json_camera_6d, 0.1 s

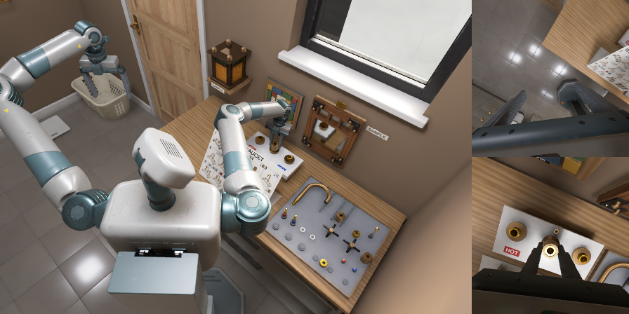R 213 -66 1552, -2 63 78, 88 39 -29, 38. L -508 -258 1180, -2 63 78, 100 3 1, 128. Base. Camera 1279, 2 -63 -78
{"right": {"position": [0.213, -0.066, 1.552], "rotation": [0.483, -0.676, 0.556, 0.875, 0.386, -0.292], "gripper": 0.038}, "left": {"position": [-0.508, -0.258, 1.180], "rotation": [0.016, -0.776, 0.631, 1.000, 0.025, 0.006], "gripper": 0.128}, "base": [0.000, 0.000, 0.000]}

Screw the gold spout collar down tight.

{"right": {"position": [0.213, -0.067, 1.551], "rotation": [0.627, -0.599, 0.498, 0.779, 0.495, -0.385], "gripper": 0.001}, "left": {"position": [-0.508, -0.258, 1.179], "rotation": [0.016, -0.777, 0.630, 1.000, 0.026, 0.006], "gripper": 0.128}, "base": [0.000, 0.000, 0.000]}
